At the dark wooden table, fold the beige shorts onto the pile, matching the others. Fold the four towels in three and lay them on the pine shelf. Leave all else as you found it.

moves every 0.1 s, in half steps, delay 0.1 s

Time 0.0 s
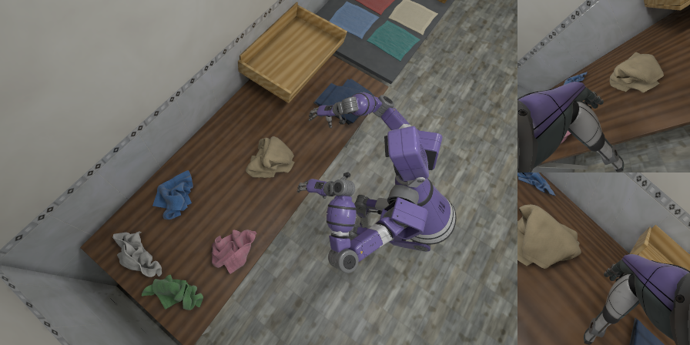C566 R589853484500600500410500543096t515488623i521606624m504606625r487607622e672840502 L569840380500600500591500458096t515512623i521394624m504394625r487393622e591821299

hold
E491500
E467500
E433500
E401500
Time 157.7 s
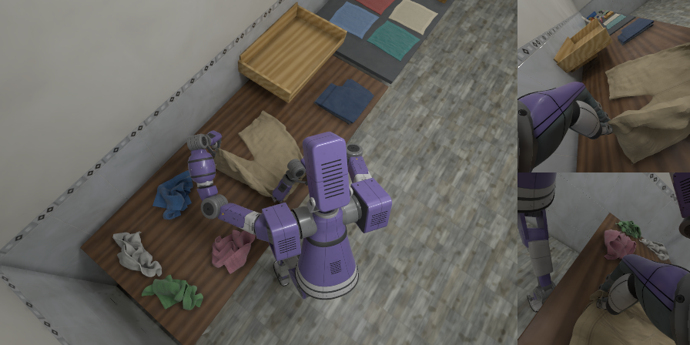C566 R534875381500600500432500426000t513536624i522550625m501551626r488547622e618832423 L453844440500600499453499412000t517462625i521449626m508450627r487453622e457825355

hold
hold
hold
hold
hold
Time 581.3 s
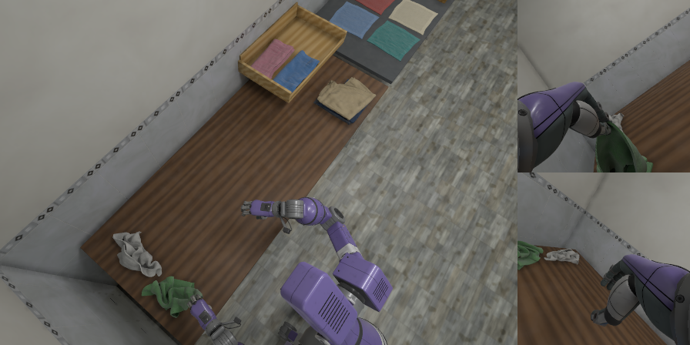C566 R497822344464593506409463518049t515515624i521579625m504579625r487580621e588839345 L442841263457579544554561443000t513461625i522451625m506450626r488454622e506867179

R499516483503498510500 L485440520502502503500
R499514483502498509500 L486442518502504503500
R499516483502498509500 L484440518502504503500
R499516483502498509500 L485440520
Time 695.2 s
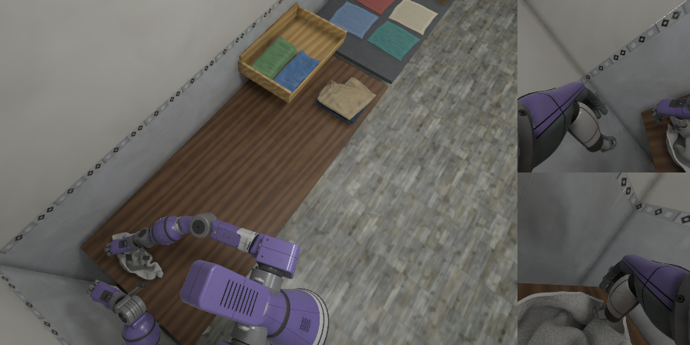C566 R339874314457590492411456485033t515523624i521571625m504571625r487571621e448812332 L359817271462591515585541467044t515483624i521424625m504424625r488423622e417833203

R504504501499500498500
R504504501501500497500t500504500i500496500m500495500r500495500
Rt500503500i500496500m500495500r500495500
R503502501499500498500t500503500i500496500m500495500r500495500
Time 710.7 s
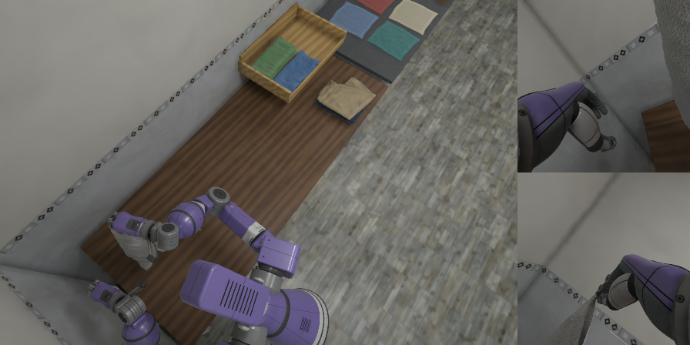C566 R377767319431568522435427521000t515544623i523549625m507548626r488547622e461799352 L359817271462591515585541467044t515483624i521424625m504424625r488423622e417833203

hold
hold
hold
hold
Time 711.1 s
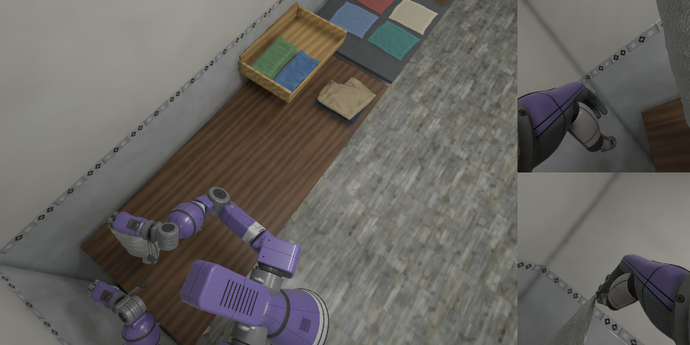C566 R377767319431568522435427521000t515544623i523549625m507548626r488547622e461799352 L359817271462591515585541467044t515483624i521424625m504424625r488423622e417833203

hold
hold
hold
hold
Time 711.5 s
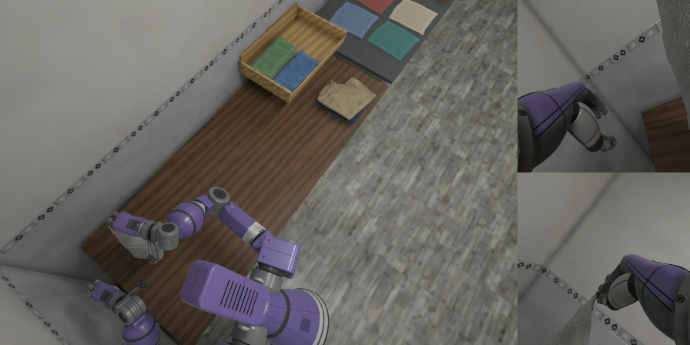C566 R377767319431568522435427521000t515544623i523549625m507548626r488547622e461799352 L359817271462591515585541467044t515483624i521424625m504424625r488423622e417833203

hold
hold
hold
hold
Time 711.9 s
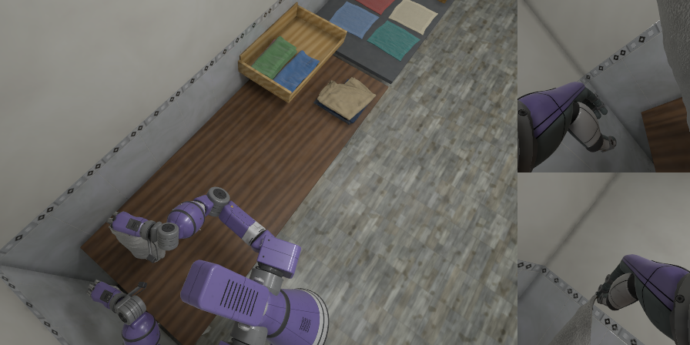C566 R377767319431568522435427521000t515544623i523549625m507548626r488547622e461799352 L359817271462591515585541467044t515483624i521424625m504424625r488423622e417833203

hold
hold
B498500499
B491498494
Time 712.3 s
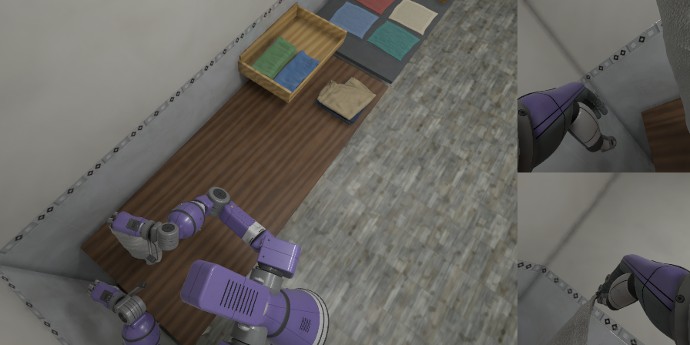C566 R377767319431568522435427521000t515544623i523549625m507548626r488547622e461799352 L359817271462591515585541467044t515483624i521424625m504424625r488423622e417833203

B480496485
B468493476
B457491468
B448490462
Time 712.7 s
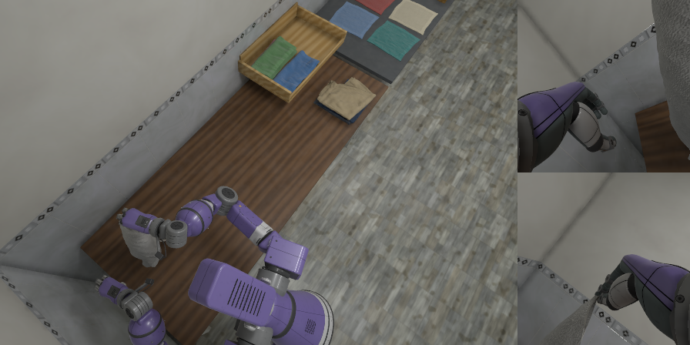C566 R391767326432569526436427524000t515544623i523549625m507548626r488547622e481799354 L370817279463591517583540462044t515483624i521424625m504424625r488423622e427833208

B443489458
B440489456
B440489455
B442489456
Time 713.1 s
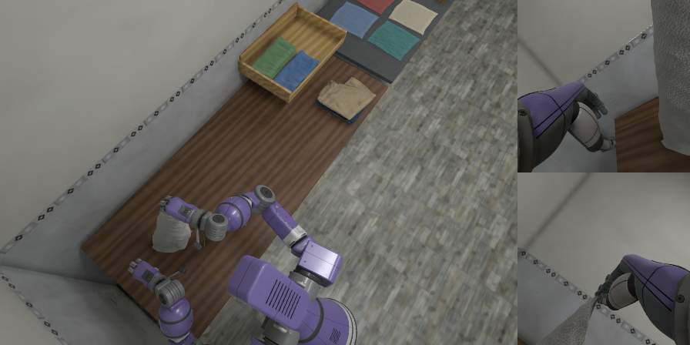C566 R424767336435568534439427532000t515544623i523549625m507548626r488547622e512799355 L398817292465591521578541453044t515483624i521424625m504424625r488423622e443833214

B446490460
B453491465
B462493472
B474495480
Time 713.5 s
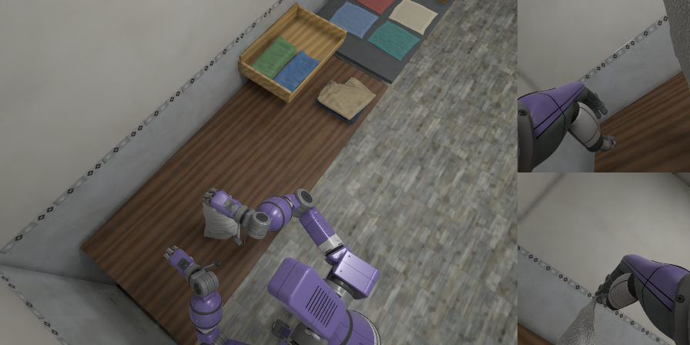C566 R461766343440568541444427539000t515544623i523549625m507548626r488547622e549799351 L429816302468591525572541444044t515483624i521424625m504424625r488423622e464833220

B486497489
hold
hold
hold
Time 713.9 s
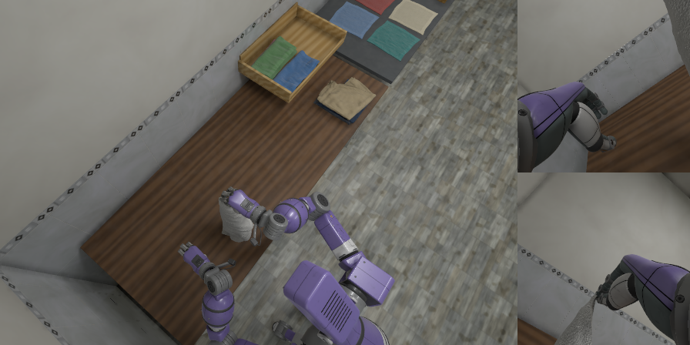C566 R472767344442568544445427541000t515544623i523549625m507548626r488547622e561799348 L438816305469591527569541441044t515483624i521424625m504424625r488423622e470833221

hold
hold
hold
hold
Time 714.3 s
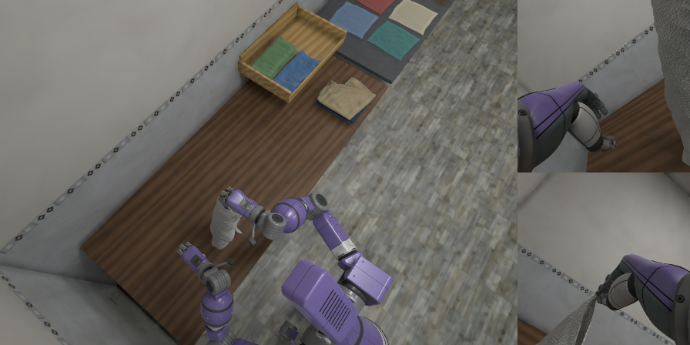C566 R471767344442568544445427541000t515544623i523549625m507548626r488547622e560799348 L438816305469591527570541441044t515483624i521424625m504424625r488423622e470833221

hold
hold
hold
hold
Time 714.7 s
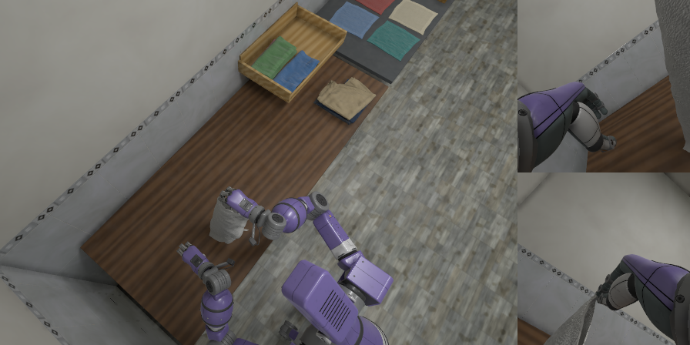C566 R471767345442568544445427541000t515544623i523549625m507548626r488547622e561799348 L438817305469591527570541441044t515483624i521424625m504424625r488423622e470833221

hold
hold
hold
hold
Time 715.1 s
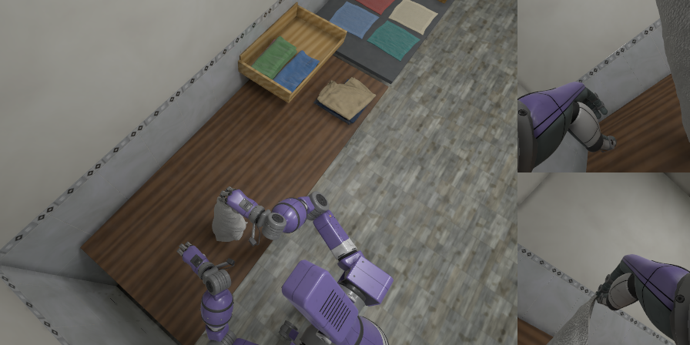C566 R471767345442568544445427541000t515544623i523549625m507548626r488547622e561799348 L438817305469591527570541441044t515483624i521424625m504424625r488423622e470833221

hold
hold
hold
hold
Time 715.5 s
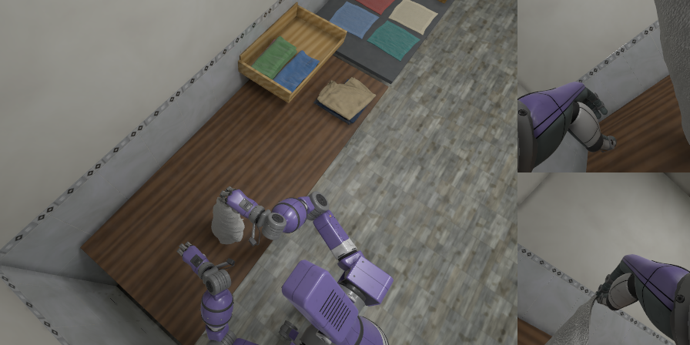C566 R471767345442568544445427541000t515544623i523549625m507548626r488547622e561799348 L438817305469591527570541441044t515483624i521424625m504424625r488423622e470833221

hold
hold
hold
hold
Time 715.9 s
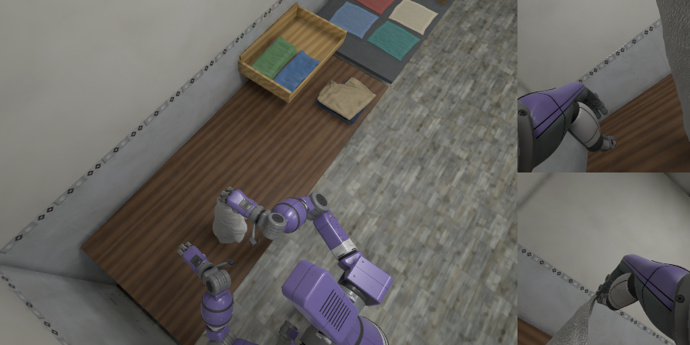C566 R471767345442568544445427541000t515544623i523549625m507548626r488547622e561799348 L438817305469591527570541441044t515483624i521424625m504424625r488423622e470833221

hold
hold
hold
hold
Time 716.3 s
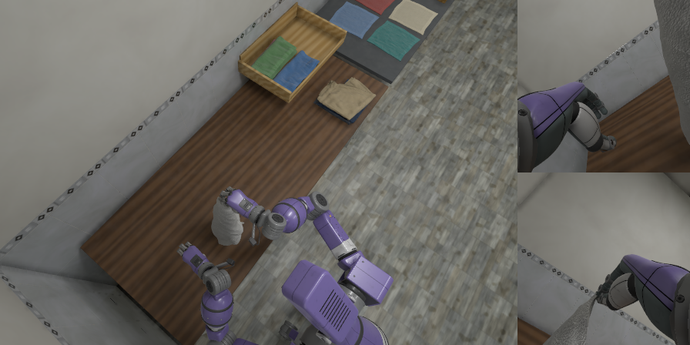C566 R471767345442568544445427541000t515544623i523549625m507548626r488547622e561799348 L438817305469591527570541441044t515483624i521424625m504424625r488423622e470833221

hold
hold
hold
hold
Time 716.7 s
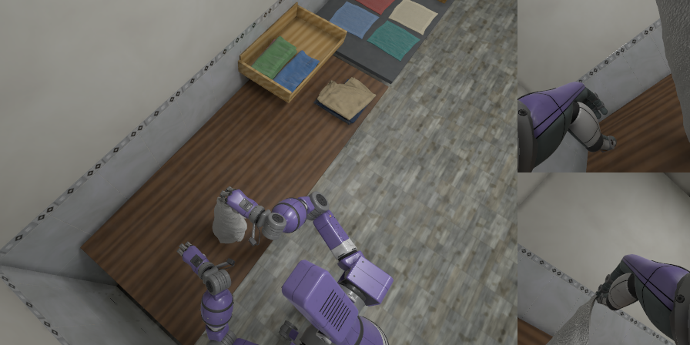C566 R471767345442568544445427541000t515544623i523549625m507548626r488547622e561799348 L438817305469591527570541441044t515483624i521424625m504424625r488423622e470833221

hold
hold
hold
hold
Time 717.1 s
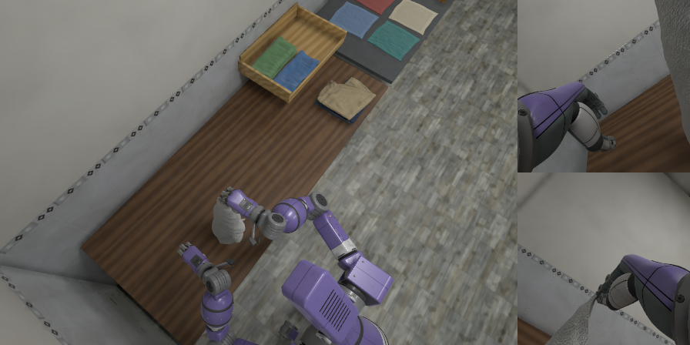C566 R471767345442568544445427541000t515544623i523549625m507548626r488547622e561799348 L438817305469591527570541441044t515483624i521424625m504424625r488423622e470833221

hold
hold
hold
hold
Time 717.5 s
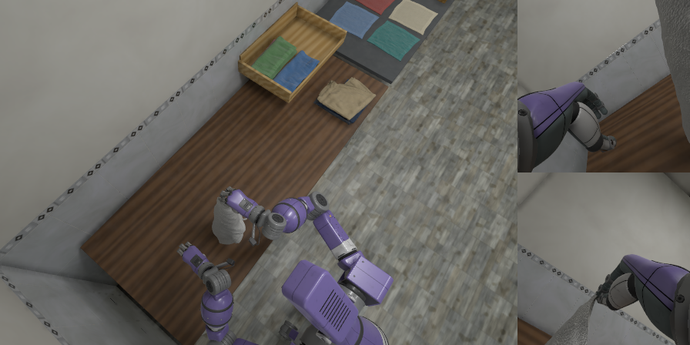C566 R471767345442568544445427541000t515544623i523549625m507548626r488547622e561799348 L438817305469591527570541441044t515483624i521424625m504424625r488423622e470833221

hold
hold
hold
hold
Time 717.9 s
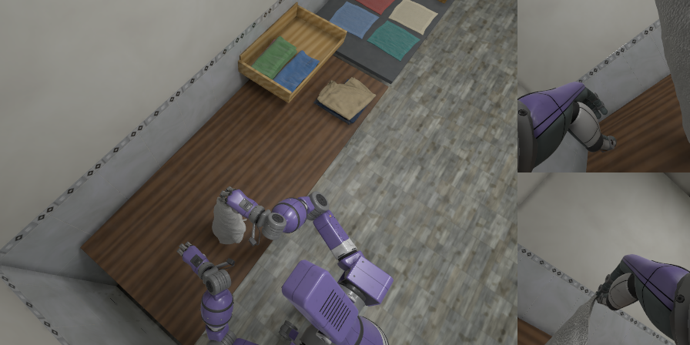C566 R471767345442568544445427541000t515544623i523549625m507548626r488547622e561799348 L438817305469591527570541441044t515483624i521424625m504424625r488423622e470833221

hold
hold
hold
hold
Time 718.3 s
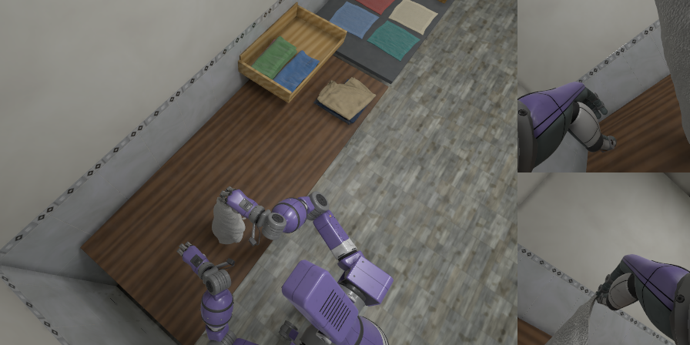C566 R471767345442568544445427541000t515544623i523549625m507548626r488547622e561799348 L438817305469591527570541441044t515483624i521424625m504424625r488423622e470833221

hold
hold
hold
hold
